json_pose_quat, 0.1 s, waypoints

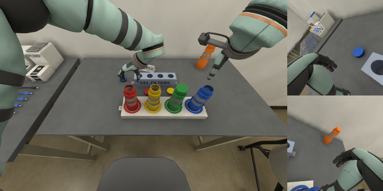R 449 -249 211, 0 0 -100, 76 -65 0, 58, tips 12 4 104, 18 74 105, 4 75 105. L 516 67 102, 0 -1 -100, -18 -98 1, 58, tips 13 -4 104, 18 -75 105, 3 -74 105. Base. Head 0 43. Camera 174 5 440, 59 0 -81, 0 -100 0
{"right": {"position": [0.449, -0.249, 0.211], "rotation": [0.001, 0.907, 0.421, -0.001], "gripper": 0.058, "thumb": [0.012, 0.004, 0.104], "index": [0.018, 0.074, 0.105], "middle": [0.004, 0.075, 0.105]}, "left": {"position": [0.516, 0.067, 0.102], "rotation": [0.003, 0.996, -0.089, -0.002], "gripper": 0.058, "thumb": [0.013, -0.004, 0.104], "index": [0.018, -0.075, 0.105], "middle": [0.003, -0.074, 0.105]}, "base": [0.000, 0.000, 0.000], "head": [0.000, 0.751]}

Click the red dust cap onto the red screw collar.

{"right": {"position": [0.449, -0.254, 0.209], "rotation": [0.001, 0.909, 0.417, 0.001], "gripper": 0.059, "thumb": [0.011, 0.003, 0.104], "index": [0.019, 0.074, 0.105], "middle": [0.004, 0.075, 0.106]}, "left": {"position": [0.515, 0.063, 0.103], "rotation": [0.001, 0.996, -0.087, -0.001], "gripper": 0.057, "index": [0.018, -0.074, 0.105]}, "base": [0.001, -0.052, 0.000], "head": [0.005, 0.749]}
